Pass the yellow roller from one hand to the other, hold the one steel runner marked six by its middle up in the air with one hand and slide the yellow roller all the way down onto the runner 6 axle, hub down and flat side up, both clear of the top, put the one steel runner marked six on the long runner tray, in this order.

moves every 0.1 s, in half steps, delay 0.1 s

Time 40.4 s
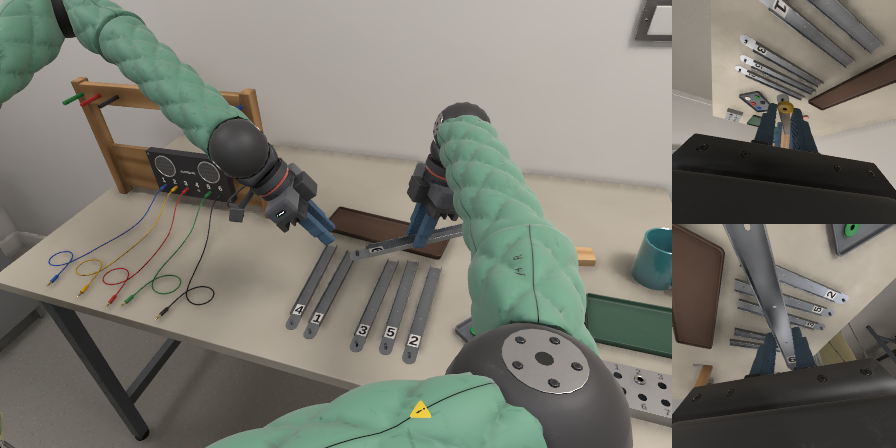C537 R527635412467594492524500403023e527572290 L490624405555583502501498600021e367535478

L530518497
L519510498
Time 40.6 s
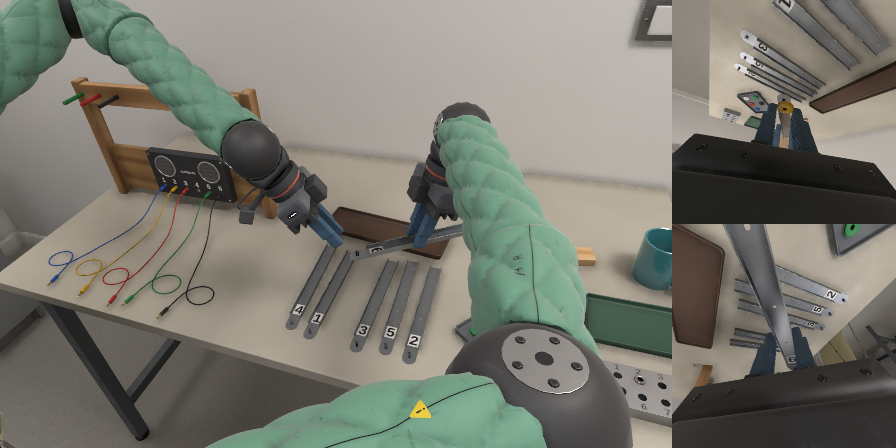C537 R527635412467594492524500403023e527572290 L494626405554584501499500600021e371536478

L506502499
hold
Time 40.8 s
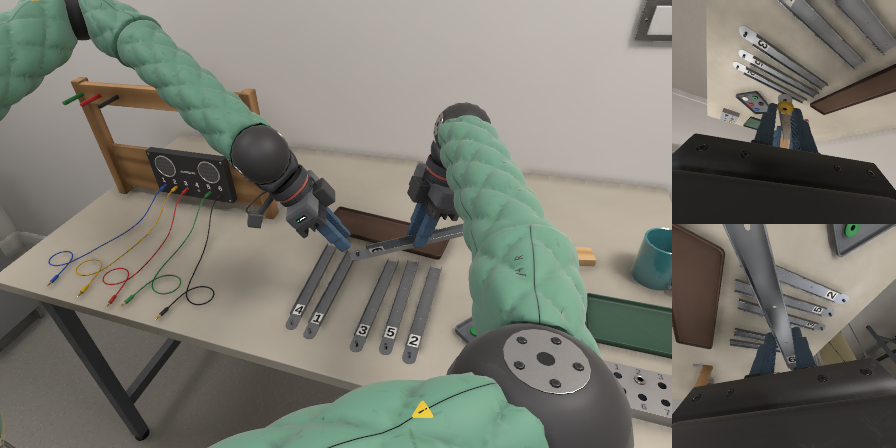C537 R527635412467594492524500403023e527572290 L496628405554584501499500600021e373536477

hold
hold
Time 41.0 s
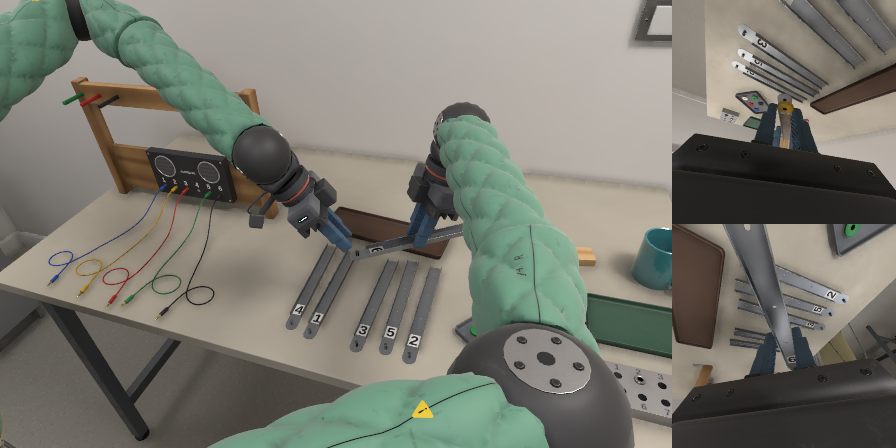C537 R527635412467594492524500403023e527572290 L496628405554584501499500600021e373537477

L501498496
hold
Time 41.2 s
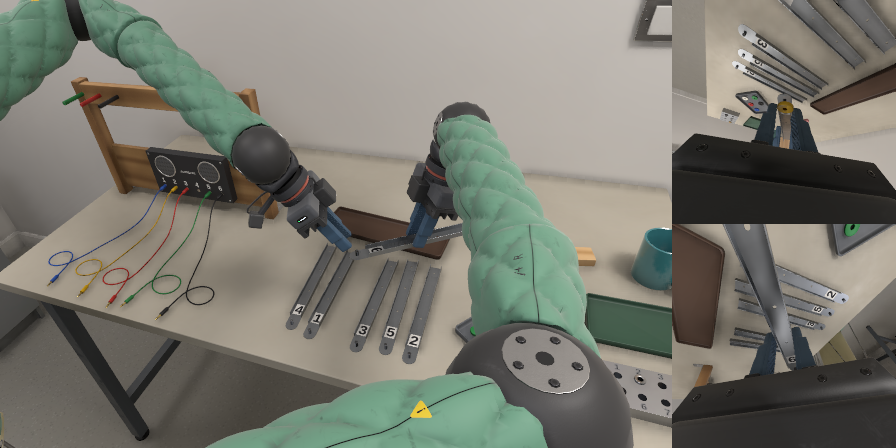C537 R527635412467594492524500403023e527572290 L496628405554584501499500600021e373537477

L501498496
L509498498
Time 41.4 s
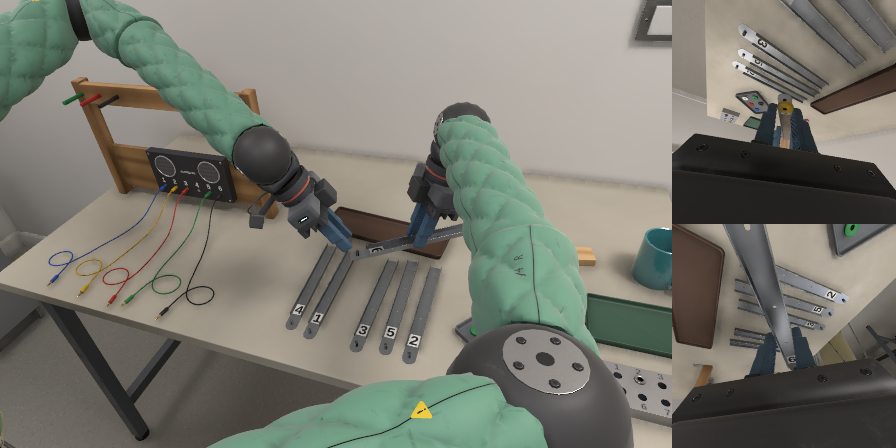C537 R527635412467594492524500403023e527572290 L497628405554584501499500600021e374537477

L519500498500500498500
L527502498
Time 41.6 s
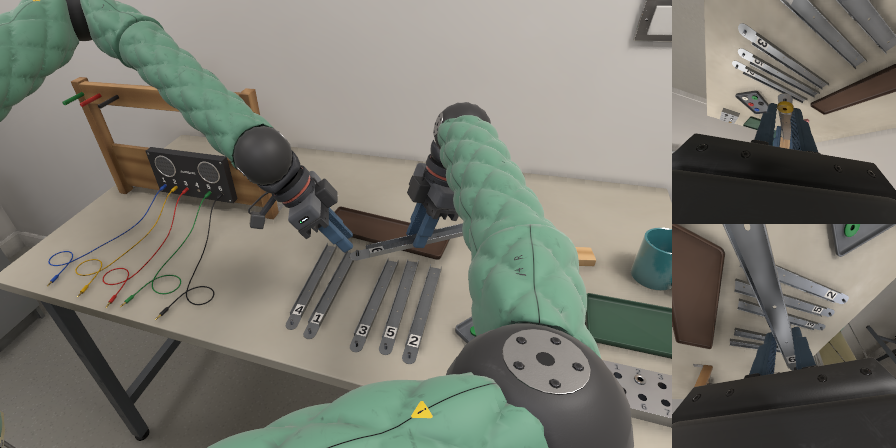C537 R527635412467594492524500403023e527572290 L497628405554584501499500600021e374537477

L527504498500498498500
L517504496
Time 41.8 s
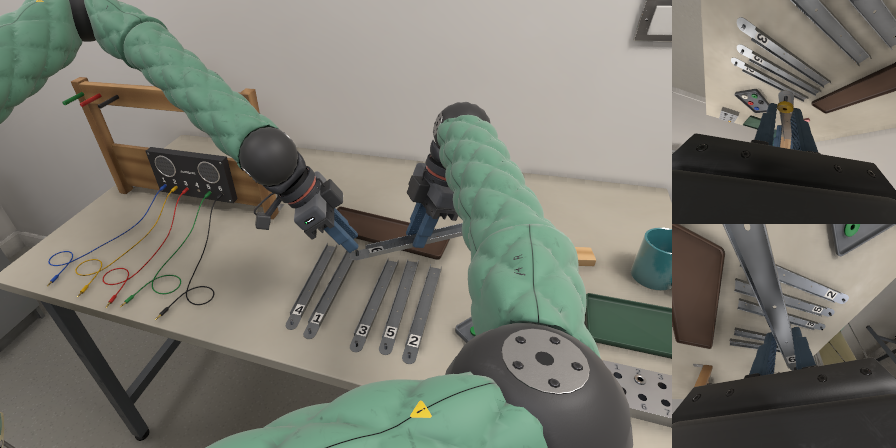C537 R527635412467594492524500403023e527572290 L500629405555584501499500600021e377537477

L505506497500500498500
hold
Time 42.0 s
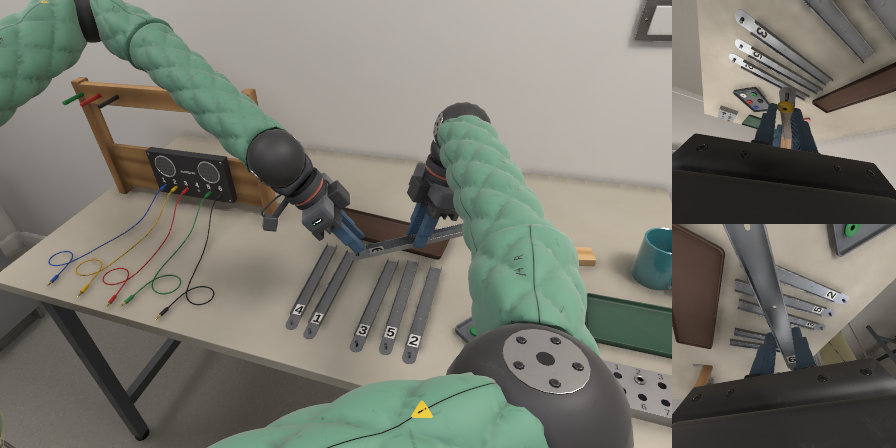C537 R527635412467594492524500403023e527572290 L502630405555583501498500600021e379538476

L499500498
R499496498
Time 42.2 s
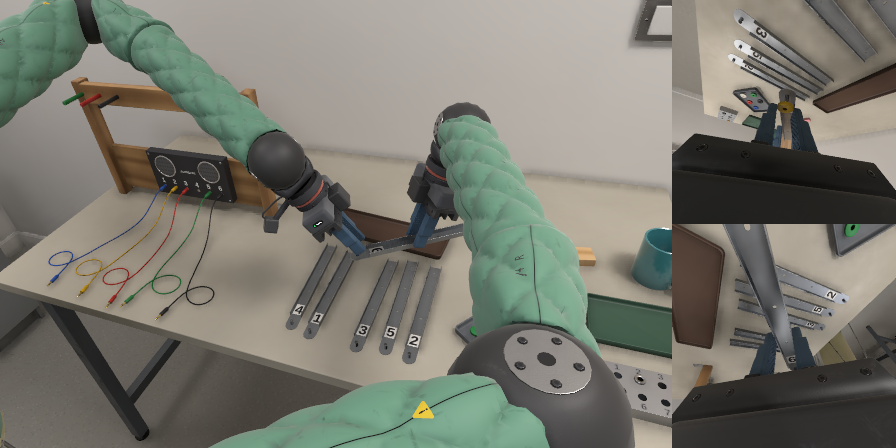C537 R527635412467594492524500403023e527572290 L502630405556583501499500600021e378538476

hold
hold
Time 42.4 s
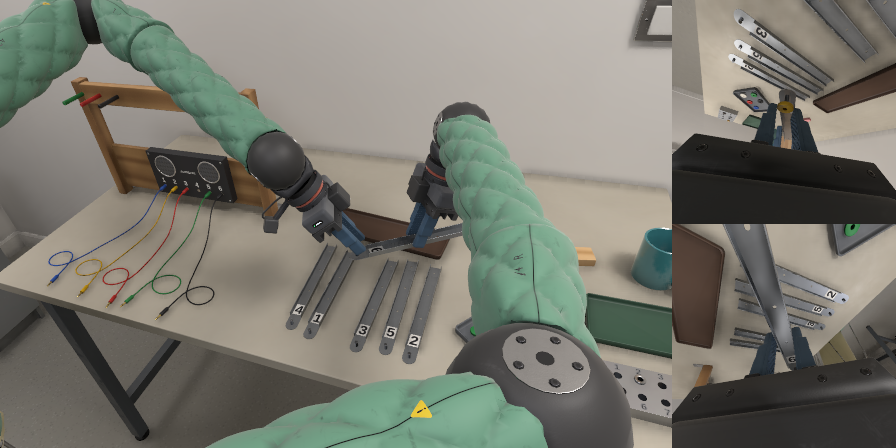C537 R527635412467594492524500403023e527572290 L502630405556583501499500600021e379538476

L499498498
L499500498
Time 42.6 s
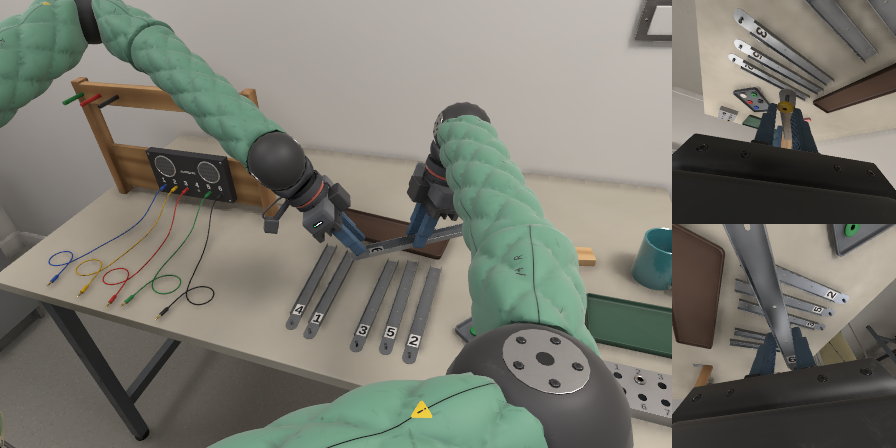C537 R527635412467594492524500403023e527572290 L502630405556583501499500600021e379538476

hold
L499500498
